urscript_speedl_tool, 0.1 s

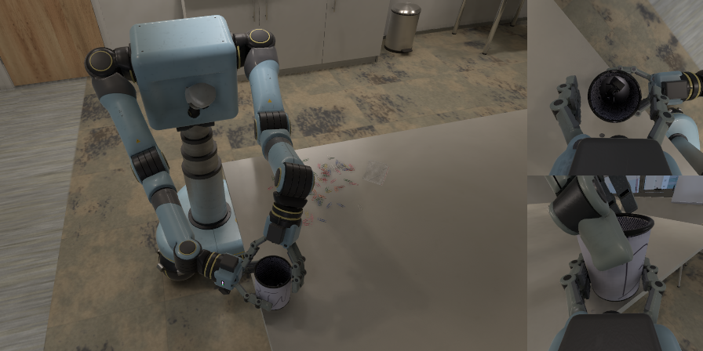R 13 817 501, 93 10 -35, -35 -1 -94, 78. L 0 756 494, -23 87 -44, -89 0 46, 104. Camera 1614, -1 67 74, 100 2 0

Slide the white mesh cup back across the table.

speedl(in_tool([0.000, 0.000, -0.001, 0.00, 0.00, 0.00]), a=5) # right
rq_move(85) # right
speedl(in_tool([-0.023, 0.000, 0.047, 0.00, 0.00, 0.00]), a=5) # left
rq_move(0) # left
